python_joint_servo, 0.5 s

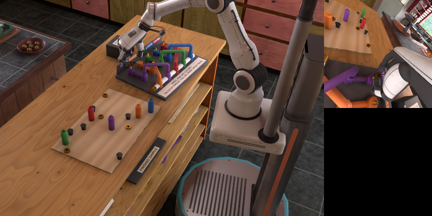R joints 29 30 94 30 63 -118, 649 -162 75, 2 1 -100, 71 70 2, 7, tips 24 46 155, 26 84 156, 9 64 89, -15 61 80, -31 59 72. Torso joints 511. Base. Camera 160 1437 1234, 15 -74 -65, -97 -23 5
arm.servo_j([0.498, 0.519, 1.641, 0.526, 1.102, -2.066])
arm.gripper.move(0.007)
arm.move_thumb(0.024, 0.046, 0.155)
arm.move_index(0.026, 0.084, 0.156)
arm.move_middle(0.009, 0.064, 0.089)
arm.move_ring(-0.015, 0.061, 0.080)
arm.move_little(-0.031, 0.059, 0.072)
torso.move(0.511)
base.move(0.000, 0.000, 0.000)

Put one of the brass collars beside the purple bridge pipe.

arm.servo_j([0.503, 0.554, 1.623, 0.522, 1.122, -2.076])
arm.gripper.move(0.000)
arm.move_thumb(0.026, 0.060, 0.148)
arm.move_index(0.028, 0.071, 0.150)
arm.move_middle(0.009, 0.063, 0.089)
arm.move_ring(-0.015, 0.060, 0.080)
